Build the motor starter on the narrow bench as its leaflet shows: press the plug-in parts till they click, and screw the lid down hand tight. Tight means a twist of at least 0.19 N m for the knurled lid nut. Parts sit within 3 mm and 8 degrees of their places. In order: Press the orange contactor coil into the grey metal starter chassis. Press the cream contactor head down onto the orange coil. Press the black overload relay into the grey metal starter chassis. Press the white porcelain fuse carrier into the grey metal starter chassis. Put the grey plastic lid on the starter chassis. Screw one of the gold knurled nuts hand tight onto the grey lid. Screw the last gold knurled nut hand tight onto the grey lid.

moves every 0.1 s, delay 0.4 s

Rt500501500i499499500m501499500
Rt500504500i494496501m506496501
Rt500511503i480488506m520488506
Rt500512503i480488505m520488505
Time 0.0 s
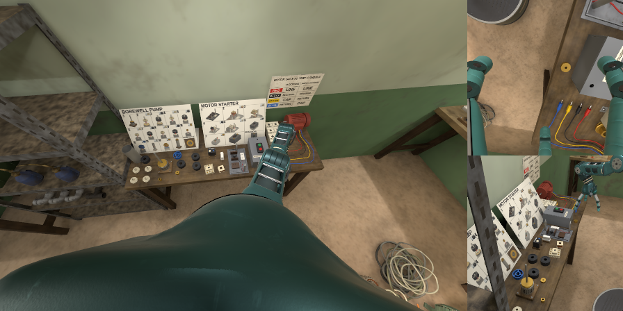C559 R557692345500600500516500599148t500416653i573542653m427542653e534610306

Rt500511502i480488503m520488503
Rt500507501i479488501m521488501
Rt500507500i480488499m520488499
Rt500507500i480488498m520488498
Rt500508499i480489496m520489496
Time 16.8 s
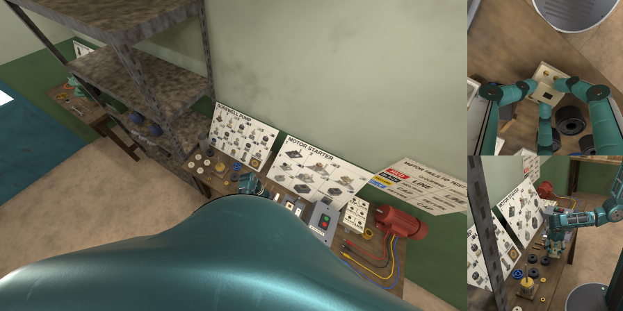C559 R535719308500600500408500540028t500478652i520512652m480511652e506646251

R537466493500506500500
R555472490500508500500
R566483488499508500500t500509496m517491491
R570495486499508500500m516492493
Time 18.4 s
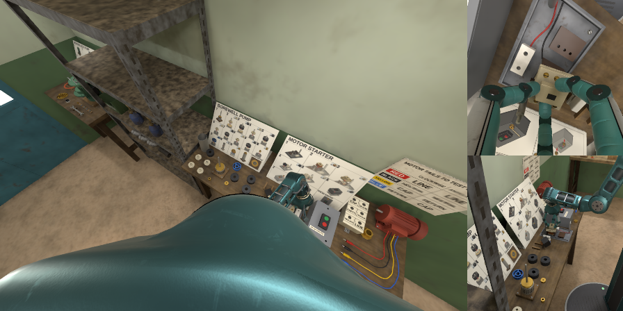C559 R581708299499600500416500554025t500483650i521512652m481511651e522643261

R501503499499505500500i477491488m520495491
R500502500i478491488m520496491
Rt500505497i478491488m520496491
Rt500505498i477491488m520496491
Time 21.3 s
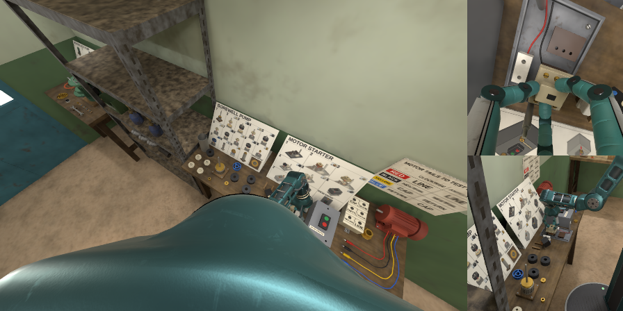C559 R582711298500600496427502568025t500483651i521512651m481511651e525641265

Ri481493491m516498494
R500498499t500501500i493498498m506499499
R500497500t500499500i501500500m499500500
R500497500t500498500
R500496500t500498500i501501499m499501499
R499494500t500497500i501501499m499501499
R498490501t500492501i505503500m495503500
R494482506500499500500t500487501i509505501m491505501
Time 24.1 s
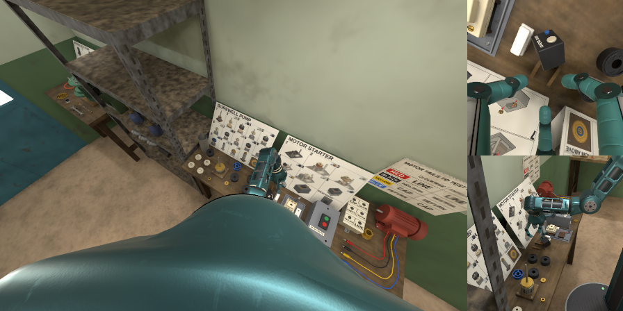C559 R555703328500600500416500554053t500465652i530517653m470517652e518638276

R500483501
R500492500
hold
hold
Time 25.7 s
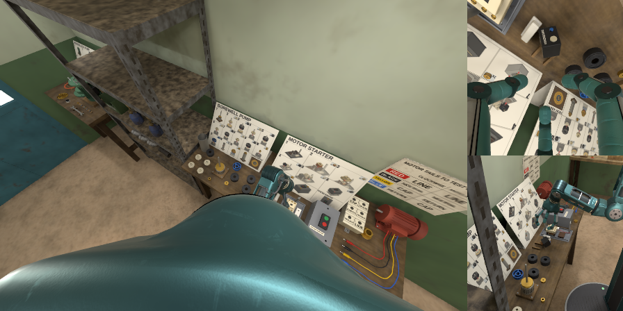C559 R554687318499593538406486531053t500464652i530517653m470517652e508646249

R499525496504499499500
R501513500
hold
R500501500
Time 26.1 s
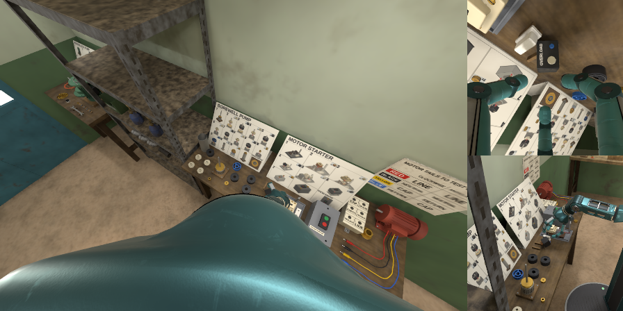C559 R552701312499581559402487516053t500464652i530517653m470517652e495645230

hold
Rm504498501
hold
hold
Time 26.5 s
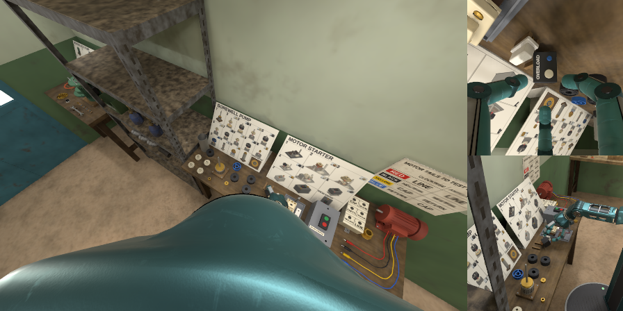C559 R552706311499580561402487515053t500464652i530517653m470517652e493644229

Rm505497501
Rm505497501
Rm506497500
Rm507496499
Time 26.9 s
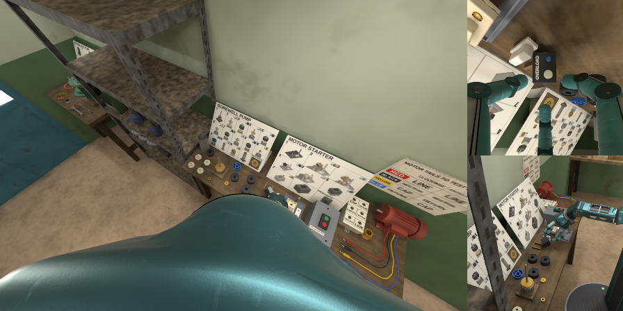C559 R552706311499580561402487515051t500464652i530517653m473516653e494644229

hold
hold
hold
R500502503499500499500
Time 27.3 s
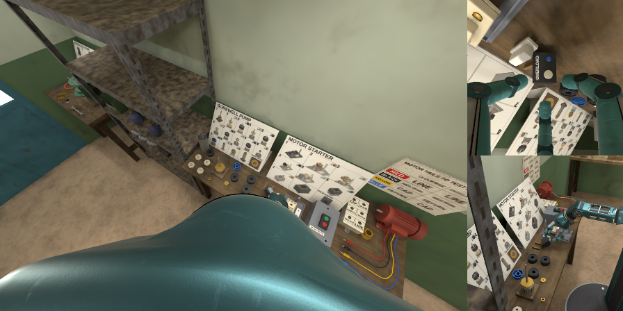C559 R552706311499580560402487515047t500464652i530517653m478513654e494644229

R499504506498501498500
R499507507
R500510508499500499500
R501512509
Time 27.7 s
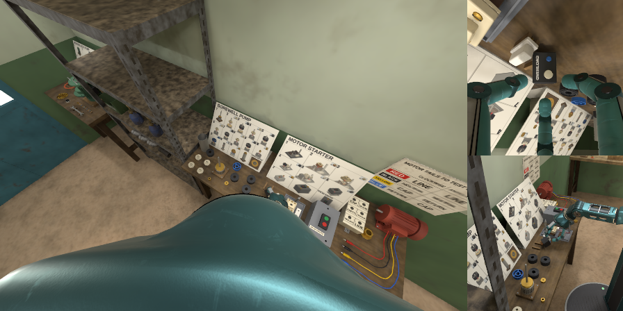C559 R552706311499580560402487515044t500464652i530517653m483510653e494644229

R500511508
R500508506
R500506504
R500504503
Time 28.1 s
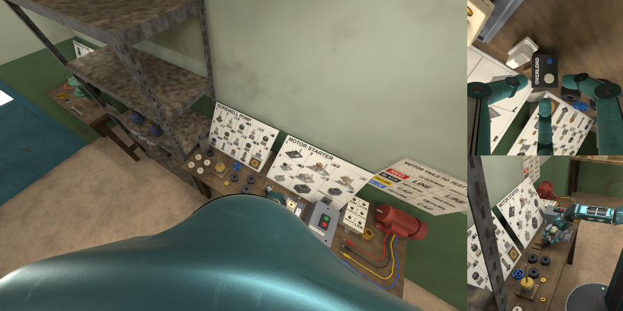C559 R552710315501581559402490516044t500464652i530517653m483510653e496645231

R500503502
hold
hold
hold
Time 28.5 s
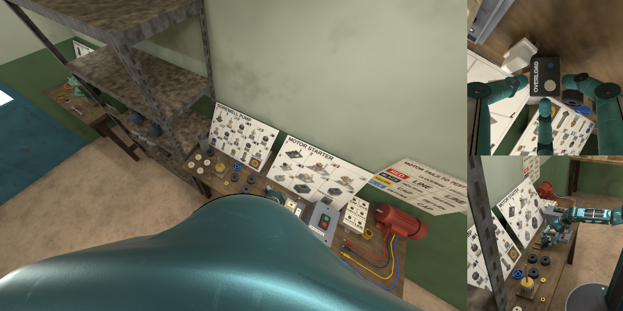C559 R552713317501581559402490516044t500464652i530517653m483510653e498645233

Rt500504501i495497500m505497500
hold
Rt500504501i495497500m505497500
Rt500506500i495497500m501499499
Rt500506500i499500500
Rt500502499i497498499m504498498
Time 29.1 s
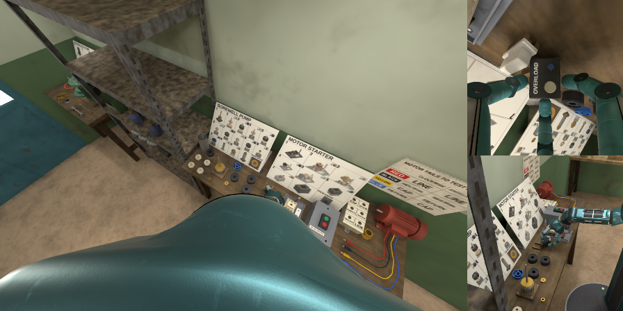C559 R552714317501581559402490516042t500465652i529517653m484509653e499646234

Rt500509497i488493495m513492494
Rt500516493i478488489m521488487
Rt500521491i473485486m525486483
hold
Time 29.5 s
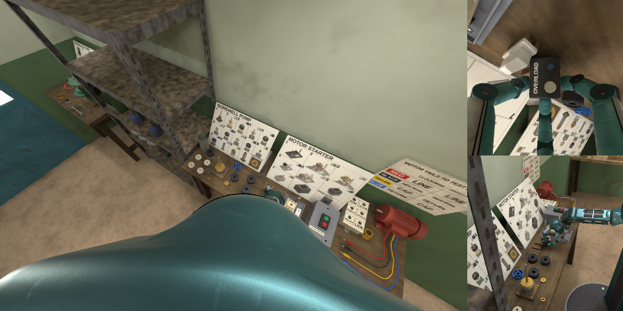C559 R552713317501581559402490516034t500470653i526515653m486508653e499646234

R500500499
R500498500
R498495501
R497491502
R497489502m521488485
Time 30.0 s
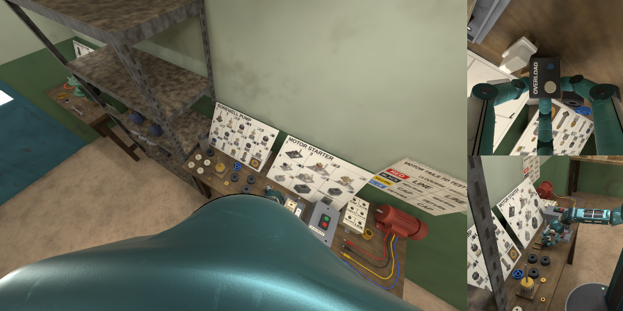C559 R552713318501581559402490516030t500472652i524514652m488507652e499646234

R498489502
R499486502498499498500
R500479504493497495500
R500478507488494491500
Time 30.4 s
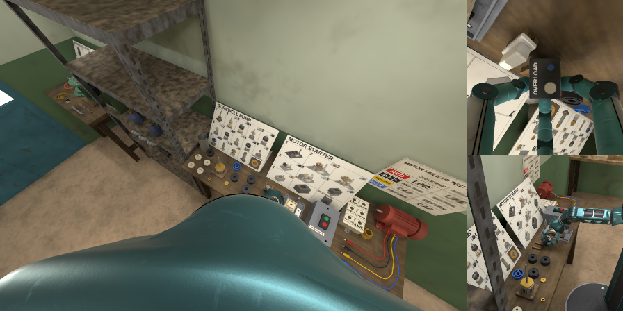C559 R551711318501581558402490516029t500472652i524514652m490506652e499645233

R500485510484492487500
R499492511481491486500
R499496512480491487500m521489486
R499498511480490488500
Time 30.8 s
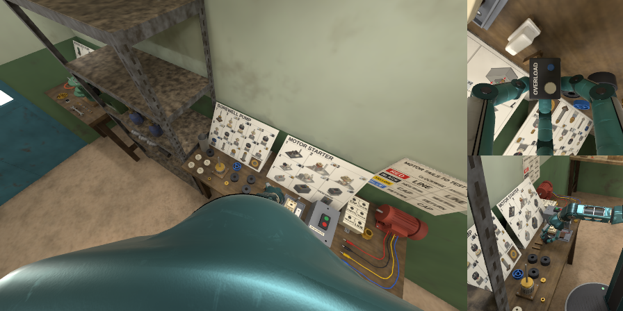C559 R550705319503584555401494515029t500472652i524514652m490506652e499645233

R498500511480490488500
R498501511479490489500
R499502511479490490500
R499504511478490492500
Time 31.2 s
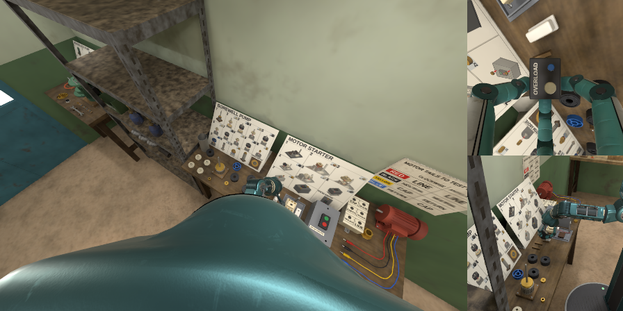C559 R550701323515594532401516501029t500472652i524514652m490506652e504646241

R499506511478490492500
R499511512478491493500i475485486m521489486
R498517511477491494500i475484486m521489486
R498519508482493495500i475484486m521489487
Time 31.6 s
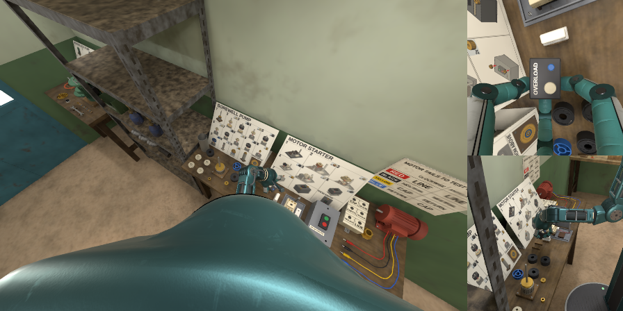C559 R550701327529596506407529479029t500472652i524514652m490506652e507645255

R499519504490496498500i475484486m521490487
R500515501i475484486m521490487
R500507499500500500500i475484486m521490486
R500501499i475484486m521490487
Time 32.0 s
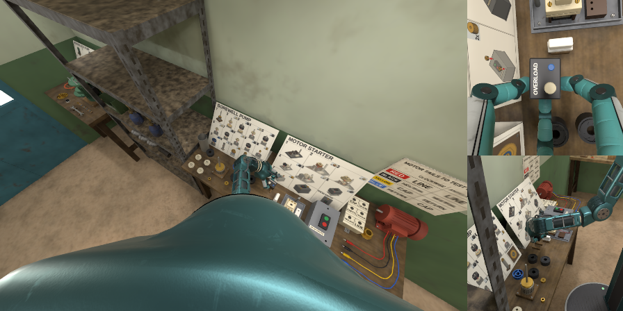C559 R550706331540589478415528456029t500472652i524514652m490506652e507641272

Ri475484486m521490487
Ri475484486m521490487
R500501500501500502500i475484486m521490487
R501503499504499505500i475484486m521490487
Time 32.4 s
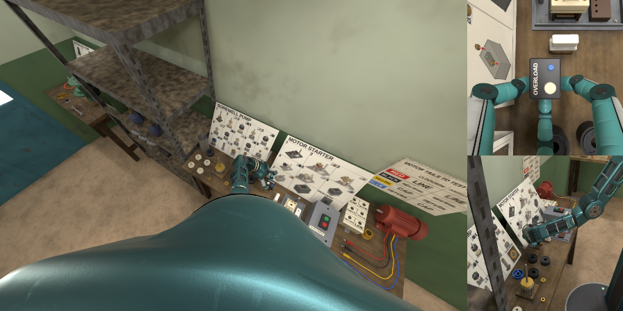C559 R550712331543586472417526451028t500472652i524514652m490506652e507638280

R501504499505499506500i475484486m521490487
R500506499503500503500i475484486m521490487
R500507500i475483486m521490487
R500508501i475483486m520490487
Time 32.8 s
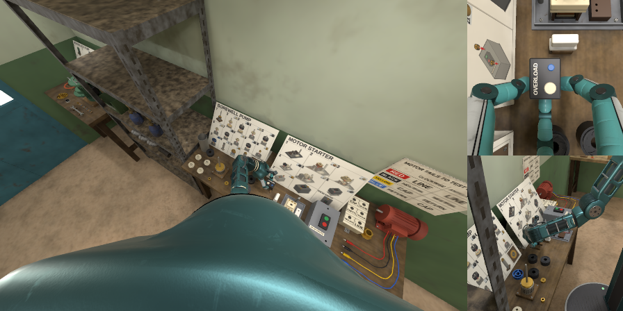C559 R550712331542586472416525451028t500472652i524514652m490506652e507638279

R500507501i475483486m520490487
R500506500i475483486m520491487
R500504499i475483486m520491487
R500502499t501520491i475483486m520491487
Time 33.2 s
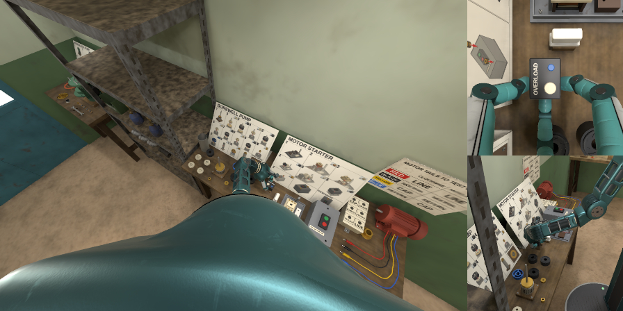C559 R550715331538590477415523452028t500472652i524514652m490506652e508639277

R500501500i475483486m520491487
Rt501520491i475483486m520491487
Rt501520491i475483485m520491487
Rt501520491i475483485m520491487
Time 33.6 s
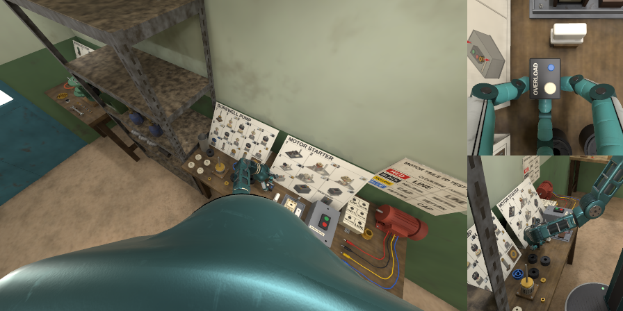C559 R550718331538590477415523452028t500472652i524514652m490506652e508638278

Rt501520491i475483485m520491487
Rt500489500i507504500m495503500
Rt500490499
Rt500490499i506504499
Rt500494500i507504500m495503500
Rt500499501i503502501m494503501
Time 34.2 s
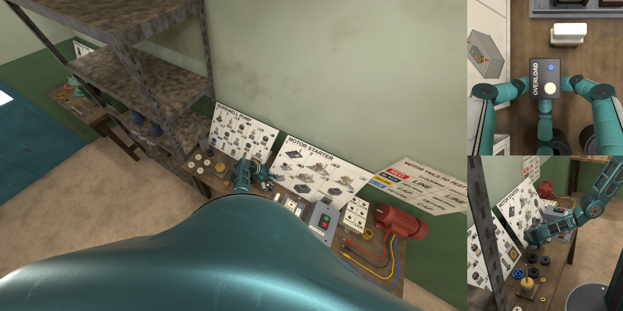C559 R550718331538590477415523452028t500472652i524514652m490506652e508638279

Rt500502501i501501501m496502501
hold
hold
hold
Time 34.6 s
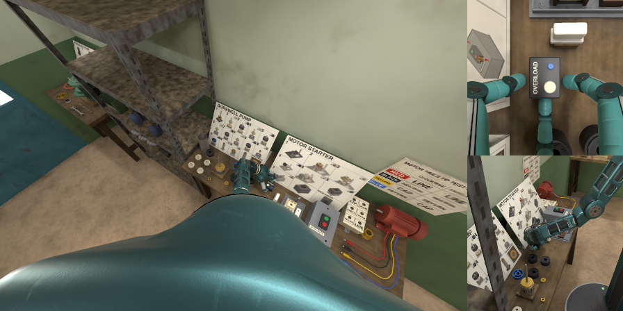C559 R550718331538590477416523452044t500461651i531518652m485508652e508638279

hold
R500496500t500502500i498499500m488507500
R500490500501501500500
R501476499503504501500
R502464498506509502500
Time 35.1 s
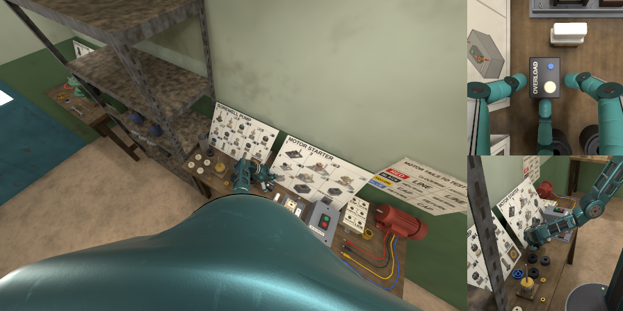C559 R550718331538590477416523452047t500463652i532519653m482511653e508638279

R505462496512522504500
R508469494518535507500
R510480494520541509500
R511491495517542510500
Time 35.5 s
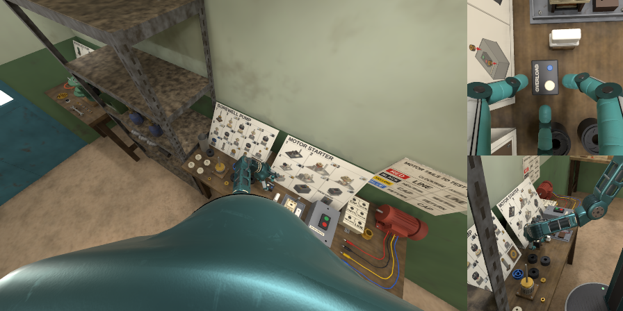C559 R550711331536591478413524456053t500465652i531518652m471517653e508640275

R510502495514541511500
R508509495511537511500
R505515496506524508500
R502516499502510504500
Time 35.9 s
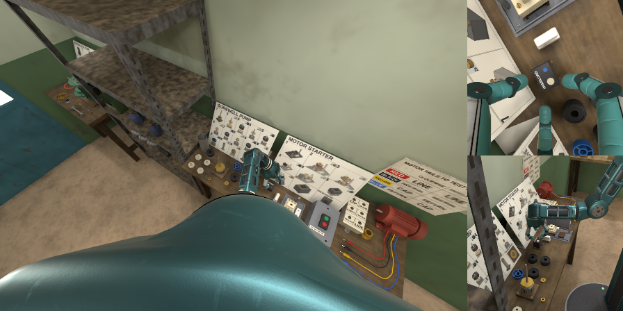C559 R553700329517598490402518510054t500465652i530518652m470517653e511641272

R500511499
R500503500500500500500
hold
hold
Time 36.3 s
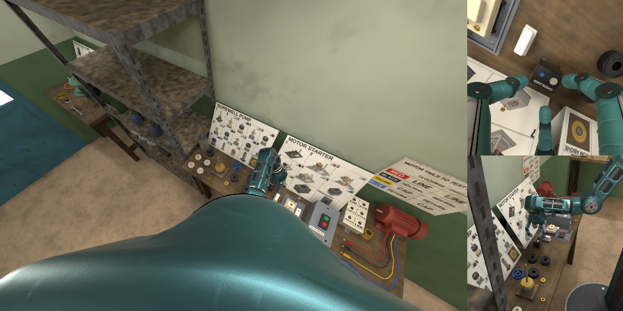C559 R555703328501600500415501552054t500465652i530518652m470517653e517639276

R500506500
R500513500
R500515500500501500500
R500513500
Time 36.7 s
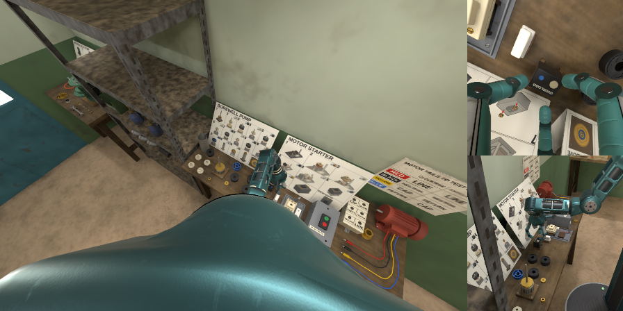C559 R556706328500600500416500554054t500465652i530518652m470517653e518638276

R500510500500500500500
R500507500
R500504500
R500502500
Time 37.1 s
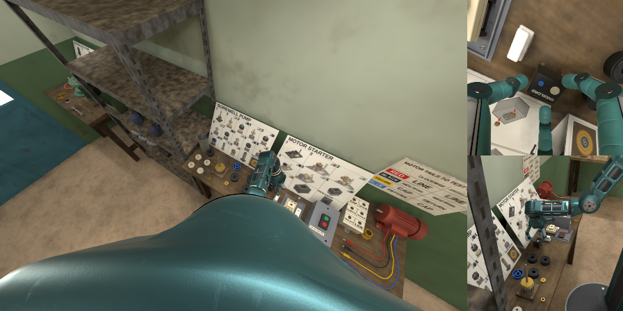C559 R556711328500600500416500555054t500465652i530518652m470517653e518638277

R500501500
hold
hold
Rt500504500i496498500m505497500
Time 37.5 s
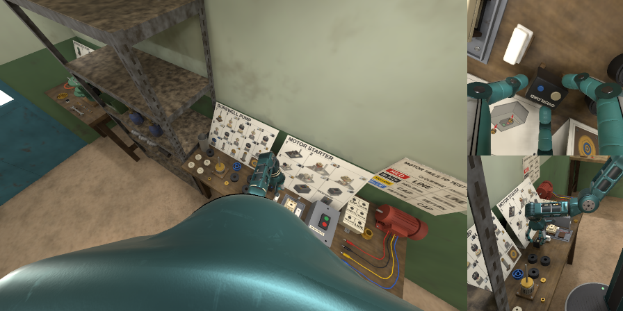C559 R556714328500600500416500555054t500465652i530518652m470517653e518637278

hold
Rt500504500i496497500m505497500
Rt500504500i496497500m505497500
Rt500504500i496497500m501500500
Rt500500501i499499499m502499499
Rt500507497i489494495m512493495
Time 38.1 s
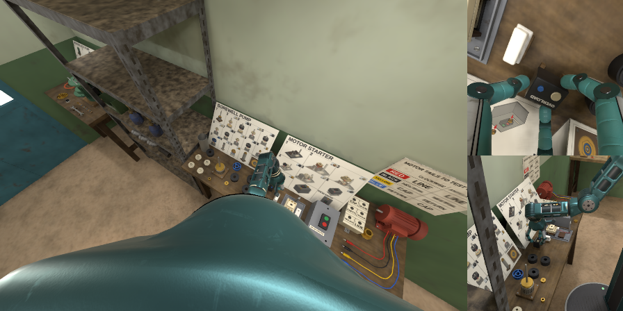C559 R556714328500600500416500555047t500468652i528516652m473516653e518637279

Rt500516493i479488490m522487489
Rt500522490i473484485m528484484
Rt500520492
R500498500t500519492
R500494500m527485485
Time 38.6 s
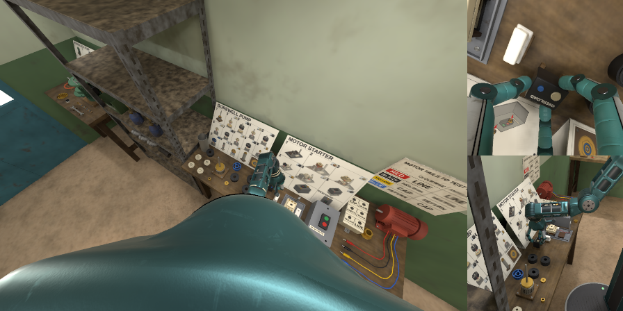C559 R556714328500600500416500555043t500470653i526515653m474515653e518637279

R500484499
R501469498
R505462487500499500500
R511463470500498500500
